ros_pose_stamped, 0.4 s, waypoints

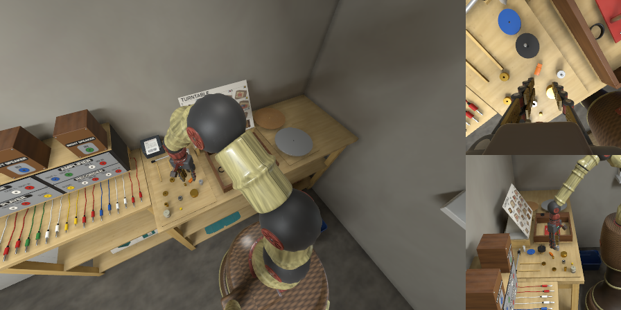R 542 197 105, -1 -1 -100, -55 -83 1, 41. Base. Camera 45 164 899, 54 -24 -80, -41 -91 0
pose: {position: {x: 0.5416, y: 0.1967, z: 0.1048}, orientation: {x: 0.958, y: -0.287, z: -0.001, w: 0.006}}
gripper: {position: 0.0409}
base: {forward: 0.0000, left: 0.0000, turn_left: 0.000}

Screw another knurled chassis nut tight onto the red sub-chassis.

pose: {position: {x: 0.5385, y: 0.2637, z: 0.1048}, orientation: {x: 1.000, y: -0.017, z: -0.003, w: 0.001}}
base: {forward: 0.0009, left: -0.0008, turn_left: 0.000}
